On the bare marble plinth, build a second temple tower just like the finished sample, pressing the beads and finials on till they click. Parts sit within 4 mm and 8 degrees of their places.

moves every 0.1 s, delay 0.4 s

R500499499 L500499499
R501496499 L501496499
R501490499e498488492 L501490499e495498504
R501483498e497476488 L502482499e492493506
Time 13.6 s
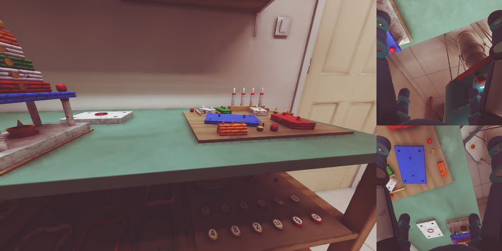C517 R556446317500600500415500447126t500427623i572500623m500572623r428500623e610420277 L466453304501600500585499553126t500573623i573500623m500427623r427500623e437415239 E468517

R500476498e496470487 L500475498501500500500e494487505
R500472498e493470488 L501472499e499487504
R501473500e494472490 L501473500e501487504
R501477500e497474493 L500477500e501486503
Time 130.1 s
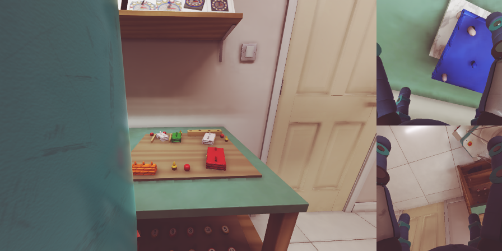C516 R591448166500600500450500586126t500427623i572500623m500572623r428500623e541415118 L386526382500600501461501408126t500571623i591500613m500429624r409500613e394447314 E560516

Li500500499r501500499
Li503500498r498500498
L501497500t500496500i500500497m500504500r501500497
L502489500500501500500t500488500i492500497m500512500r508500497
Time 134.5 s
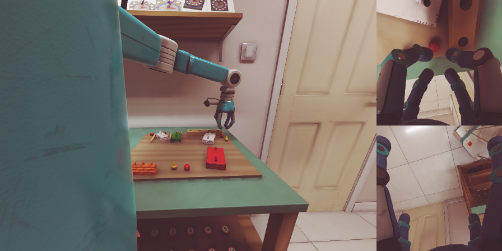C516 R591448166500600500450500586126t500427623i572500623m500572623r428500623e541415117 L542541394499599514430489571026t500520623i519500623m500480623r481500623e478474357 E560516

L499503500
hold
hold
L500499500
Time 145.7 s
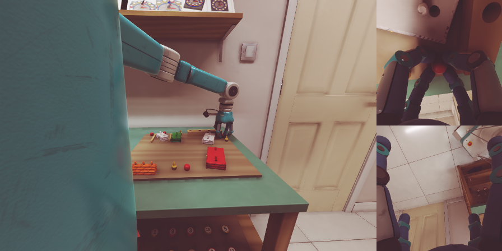C516 R591448166500600500450500586126t500427623i572500623m500572623r428500623e541415118 L542554394499599512430491571017t500514623i516500623m500484623r485500623e480481357 E560516

Lt500486492i480500488m500519489r519500488
Lt500479487i471500479m500529481r529500480
Lt500478485i470500477m500531478r531500477
L500498500i471500478m500530479
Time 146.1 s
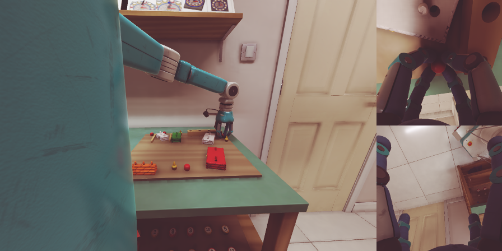C516 R591448166500600500450500586126t500427623i572500623m500572623r428500623e541415118 L542554394499599512430491571015t500513623i514500624m500485623r486500623e480480357 E560516

L500494500t500479486r530500478
L499488500i471500479
L493479500500498500500
L485473499500495499500
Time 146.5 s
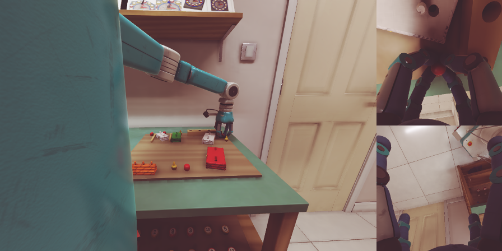C516 R591448166500600500450500586126t500427623i572500623m500572623r428500623e541415118 L542554394499599512430491571011t500511622i512500623m500487622r488500622e480481357 E560516

L470476499500492499500e467478506
L455482499500489500500
L448487499500486500500
L447489498499486500500
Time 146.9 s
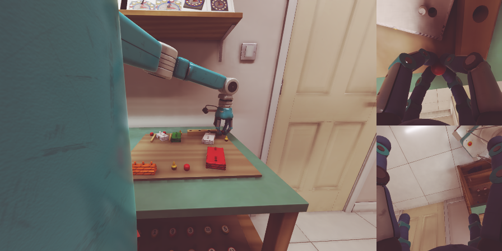C516 R591448166500600500450500586126t500427623i572500623m500572623r428500623e541415118 L539547394499599512428491568011t500511622i512500623m500487622r488500622e476476358 E560516

L448489498499486499500
L448489498499486499500
L447489499499487500500
L447489499500487500500
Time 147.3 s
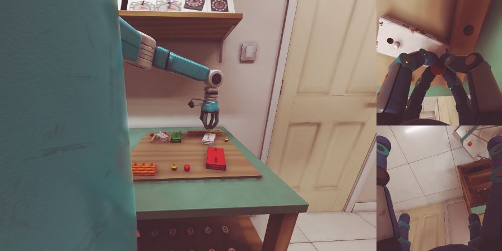C516 R591448166500600500450500586126t500427623i572500623m500572623r428500623e541415117 L518541393498599512416491554011t500511622i512500623m500486622r488500622e456469359 E560516

L448489499500486500500
L448490498499486500500
L448489499499486500500
L448489499499486500500
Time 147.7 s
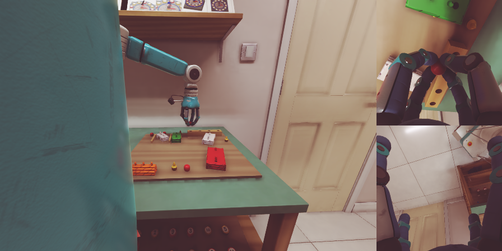C516 R591448166500600500450500586126t500427623i572500623m500572623r428500623e541415117 L496537393496599511407493536011t500510622i512500623m500486622r488500622e437462355 E560516

L448489498499487499500
L448490498499487499500m499530479e472487476
L448490499499486500500m499529479e474490476
L448489499499486500500m499529479
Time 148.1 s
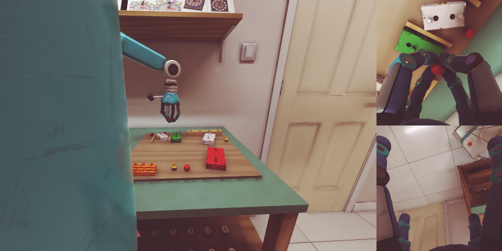C516 R591448166500600500450500586126t500427623i572500623m500572623r428500623e541415117 L473533392495599509401493516011t500510622i512500623m500486622r488500622e422454347 E560516

L448489499499486500500m499529479
L448490499499486500500m499529479
L448489499500487500500m498529479
L448489499500487500500m498529479
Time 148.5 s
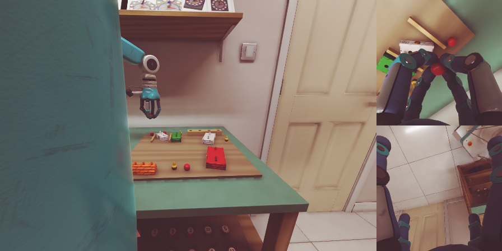C516 R591447166500600500450500586126t500427623i572500623m500572623r428500623e541415118 L451528392494600507400494495010t500510622i512500623m500487622r488500622e411449336 E560516

L448489499499486499500m498529479
L448489499499486499500m498529479
L448490499499486500500m498529479
L448490499499487500500m498529479e492502490
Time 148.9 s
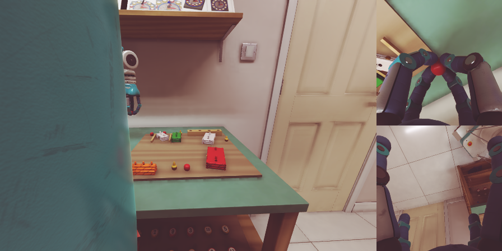C516 R591448166500600500450500586126t500427623i572500623m500572623r428500623e541415118 L428524391493600506403495476010t500510622i512500623m500487622r488500622e404444327 E560516

L449489500499487500500m498529479
L449489500500486500500m498529479
L450491499500487500500t499479486m498529479
L454495499499488500500t499479486m498529479
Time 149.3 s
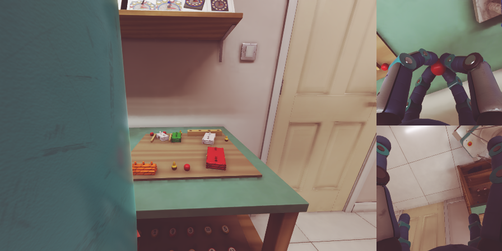C516 R591448166500600500450500586126t500427623i572500623m500572623r428500623e541415118 L409520391493600503409495458010t500510622i512500623m500487622r488500622e401443322 E560516

L469504500499492500500t499479486m498529479
L486511500500496500500t499479486m498529479
L495509500t499479486m498529479
L499503500500499500500t499480486m498529479
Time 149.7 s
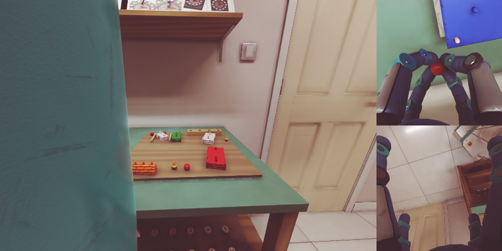C516 R591447166500600501450500586126t500427623i572500623m500572623r428500623e542415118 L384516390493600501420495440010t500510622i512500623m500487622r488500622e399445321 E560516

Lt499480486m498529479r530499478
Lt499479486m498529479r530499478
Lt499479487i471499479m498529480
L500501500t499480486m498529479r530499478
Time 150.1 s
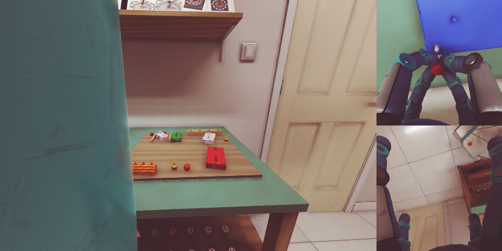C516 R591447166500600500450500586126t500427623i572500623m500572623r428500623e541415118 L380519390494600500423495437010t500510622i512500623m500487622r488500622e399447322 E560516

L500504500t499480486m498529479r530499478
L500505500t499479486m497529479r530499478
L500505500t499480486m497529479r530499478
L500504500t499480486m497529479r530499478
L500504499t499480486m497529479r530499478
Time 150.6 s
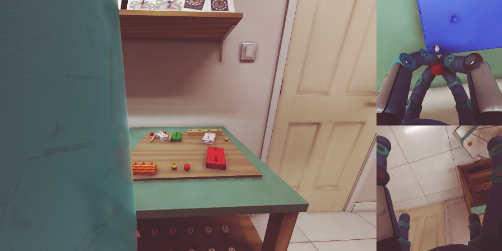C516 R591447166500600500450500586126t500427623i572500623m500572623r428500623e541415118 L381520390494600500423495436010t500510622i512500623m500487622r488500622e399447323 E560516

L500505499t499480486m497529479r530499478
L500505500t499480486i471499478m497529479r530499478
L500505501t499480486i471499478m497529479r530499478
L499504500t499480486i471499478m497529479r530499478
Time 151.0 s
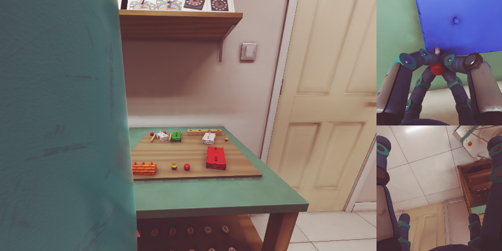C516 R591447166500600500450500586126t500427623i572500623m500572623r428500623e541415118 L381523390494600500423495436010t500510622i512500623m500487622r488500622e399448323 E560516

L500504500t499480486m497529479r530499478
L500505500t499480486i471499478m497529479r530499478
L500505500t499480486i471499479m497529479r530499478
L500505500t499480486i471499479m497529479r530499478
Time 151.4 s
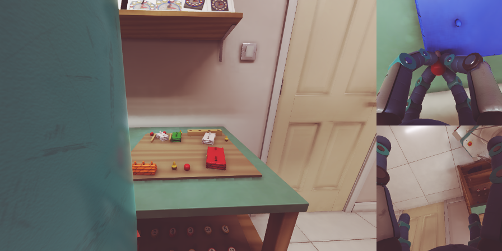C516 R591447166500600500450500586126t500427623i572500623m500572623r428500623e541415118 L381525390494600500423495436010t500510622i512500623m500487622r488500622e399449324 E560516

L500505500t499480486i471499479m497529479r530499478
L500505499t499480486i471499479m497529479r530499478
L500504500t499480486i471499479m497529479r530499478
L500504500t499480486i471499479m497529479r530499478
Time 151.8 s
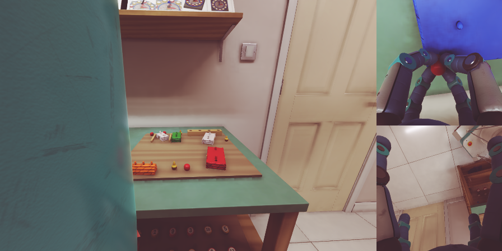C516 R591447166500600500450500586126t500427623i572500623m500572623r428500623e541415118 L381528390494600500423495436010t500510622i512500623m500487622r488500622e399450324 E560516

L500506500t499480487i471499479m497529480r530499478
L500508500t499480486i471499479m497529479r530499478
L500511500t499480487i472499480m497529480r530499479
L500513500t500479486i471500478
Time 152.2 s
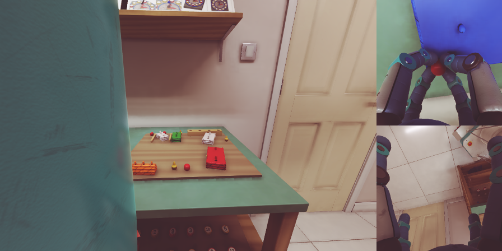C516 R591447166500600500450500586126t500427623i572500623m500572623r428500623e541415118 L381529390494600500423495436010t500510622i512500623m500487622r488500622e399450325 E560516

L499500501
hold
L499501501
hold
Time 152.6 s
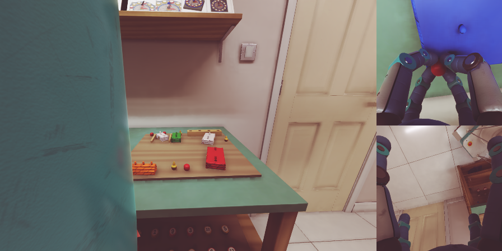C516 R591448166500600501450500586126t500427623i572500623m500572623r428500623e541415118 L380530391494600501423496436010t500510622i511500622m500487622r488500622e399451326 E560516

hold
hold
hold
L500500499t500489494i484500491m500516492r517500491
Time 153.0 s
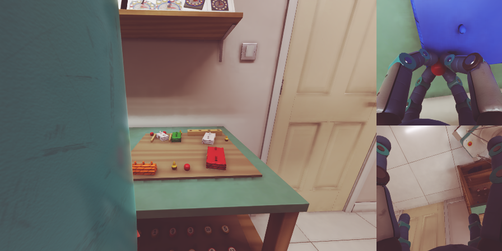C516 R591447166500600501450500586126t500427623i572500623m500572623r428500623e541415118 L380530391494600500423495436010t500510622i511500622m500487622r488500623e399450325 E560516

Lt500499500i499500500m500501500r501500500
Lt500501500i501500500m500499500r499500500
L500499500t500502500i502500500m500497500r497500500
L500497500t500503499i503500499m500497499r497500499
L501492500t500506499i505500500m500494500r495500500
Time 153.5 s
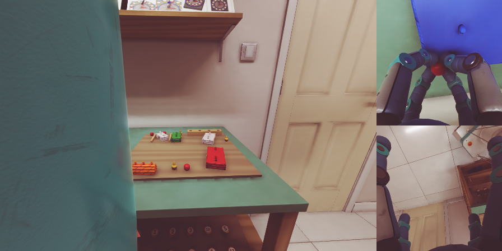C516 R591447166500600500450500586126t500427623i572500623m500572623r428500623e541415118 L381530390494600500423495436011t500511623i512500622m500487622r488500623e399450325 E560516

L504483501t500506500i506500501r495500500
L511478502i504500501m500497501r497500500
L526486504500501500500m500500501
L540497506
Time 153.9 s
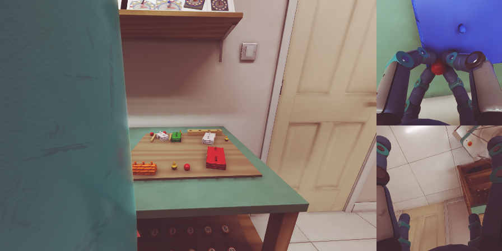C516 R591447166500600500450500586126t500427623i572500623m500572623r428500623e542415118 L381528390494600500423495436019t500515623i515500622m500483622r484500623e399450324 E560516

L548504508501502500500
L550507508
L550508507501502499500
L549509508
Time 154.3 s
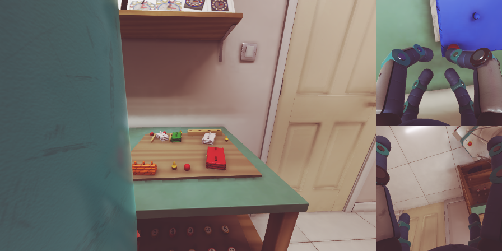C516 R591447166500600500450500586126t500427623i572500623m500572623r428500623e541415118 L391523392494600501422496437026t500519623i519500623m500480623r481500623e400447324 E560516

L550509508501502499500
L550508508
L549508508501501500500
L549508507501502500500
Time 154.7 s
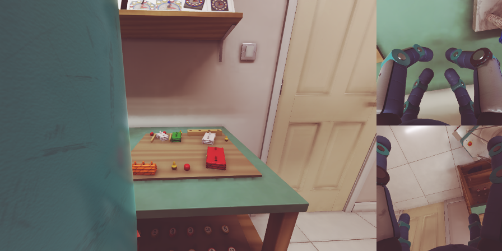C516 R591447166500600500450500586126t500427623i572500623m500572623r428500623e541415118 L413527396495600502421497439025t500519623i519500623m500481623r481500623e404447329 E560516

L549508508501502499500
L549508508501502499500
L549508508
L549509508501501500500
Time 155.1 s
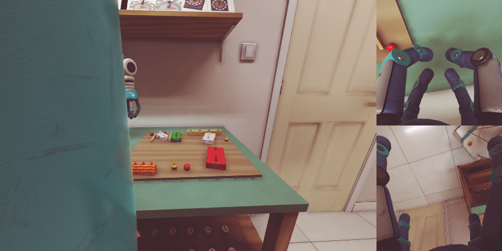C516 R591447166500600500450500586126t500427623i572500623m500572623r428500623e541415118 L435531399495600504419498441025t500519623i519500623m500481623r481500623e411449337 E560516

L547510508501502500500
L542511507501502499500
L527514504501501499500
L511515501
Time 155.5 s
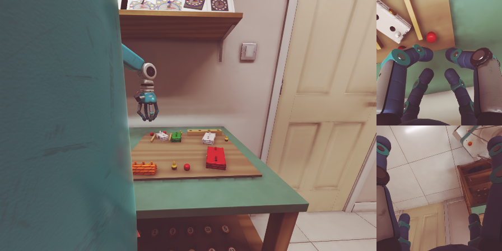C516 R591447166500600500450500586126t500427623i572500623m500572623r428500623e541415118 L456535403496600504418499443025t500519623i519500623m500481623r481500623e420454346 E560516

L502510500
hold
hold
hold
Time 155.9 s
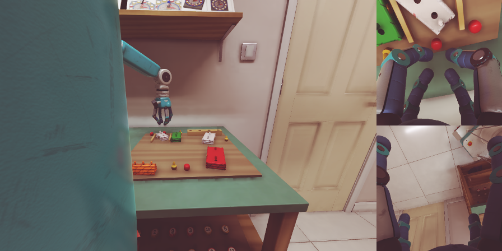C516 R591447166500600500450500586126t500427623i572500623m500572623r428500623e541415118 L468542405496600505417500444025t500519623i519500623m500481623r481500623e428459351 E560516

hold
L500507500
L500514501
L500519500
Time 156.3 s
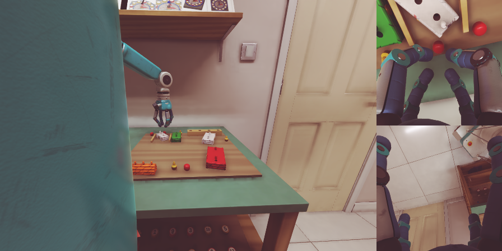C516 R591447166500600500450500586126t500427623i572500623m500572623r428500623e541415118 L469543405497600506417500444025t500519623i519500623m500481623r481500623e428459351 E560516

L500519500501500500500
L499516499
L499511499
L500505500
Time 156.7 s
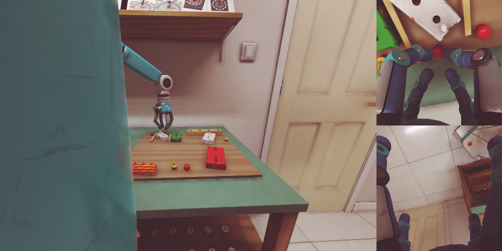C516 R591447166500600500450500586126t500427623i572500623m500572623r428500623e541415118 L469547405497600506417500444025t500519623i519500623m500481623r481500623e429461352 E560516

hold
L499499500
hold
hold
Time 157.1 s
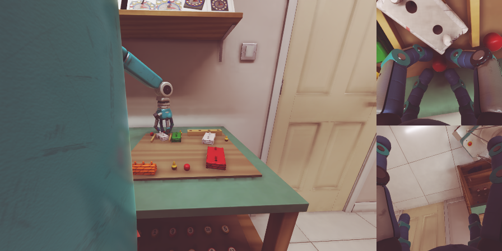C516 R591447166500600500450500586126t500427623i572500623m500572623r428500623e541415118 L469553405496600506417501444025t500519623i519500623m500481623r481500623e431463353 E560516

hold
L501499499t500495500i495500500m500505500r504500500
hold
L500498500t500495500i495500500m500505500r504500500
Lt500495500i495500500m500506500r505500500
Lt500495500i495500500m500506500
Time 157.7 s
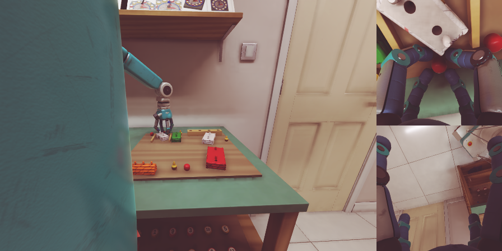C516 R591447166500600500450500586126t500427623i572500623m500572623r428500623e541415118 L468554405496600507417501444025t500519623i519500623m500481623r481500623e431463353 E560516

Lt500500499i494500500m500501500r501500500
Lt500492495i488500493m500513493r511500494
Lt500484490i477500485m500524484r523500486
Lt500481488i474500480m500528480r527500481
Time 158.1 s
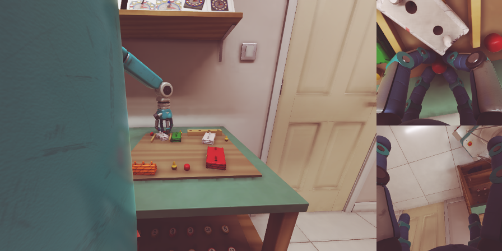C516 R591447166500600500450500586126t500427623i572500623m500572623r428500623e541415118 L469553405496600507417501444016t500514623i514500623m500485624r485500623e431463353 E560516

Lt500485492i480500487m500522486r522500487
Lr521500487
Lt500485492i480500487m500522486
L500494500t500485491i479500486r522500486
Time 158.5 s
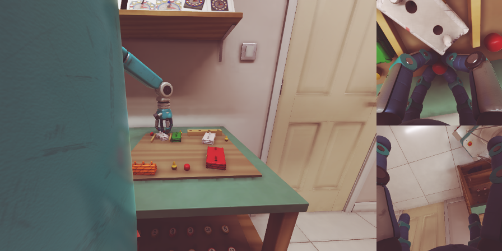C516 R591447166500600500450500586126t500427623i572500623m500572623r428500623e541415118 L469553405497600507417501444012t500512622i511500623m500487623r486500623e431463353 E560516

L499488500t500484491m500523485
L494478500t500484490i478500484m500524484r523500485
L488471499t500484490i479500485
L473469498r523500485
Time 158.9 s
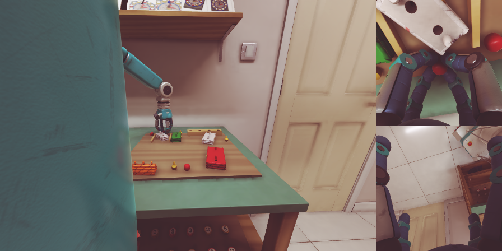C516 R591447166500600500450500586126t500427623i572500623m500572623r428500623e541415118 L469553405496600506417501444011t500512623i511500623m500488623r487500622e431463353 E560516

L459473498500501500500t500483489i478500485m499525483r524500484
L453477498
L456482498t500482489i477500484m499526482r526500483
L469495498m499527482r527500482
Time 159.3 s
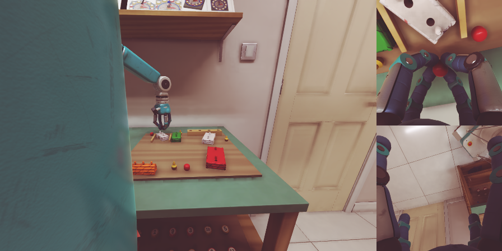C516 R591447166500600500450500586126t500427623i572500623m500572623r428500623e541415118 L465544405497600507417501444010t500512622i510500622m500488622r487500622e425458349 E560516

L483508499499500500500t500482488i476500483m499527481r528500481
L494509500t500481488m499528481r528500480
Lt500481487i475500482m499528479r529500479
Lm499529479
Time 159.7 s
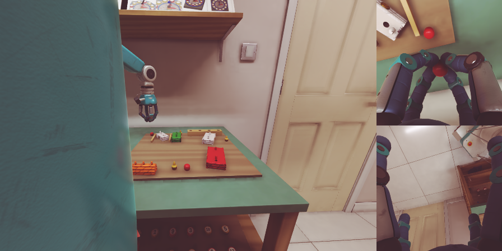C516 R591447166500600500450500586126t500427623i572500623m500572623r428500623e542415118 L446535404496600507417501445010t500512622i510500622m500488622r486500622e417452342 E560516

Lt500480486i475500481m499529478r530500478
Lm499529478 B499500500
Lt500480487m499529478 B492500498
Lm498529478 B479500493
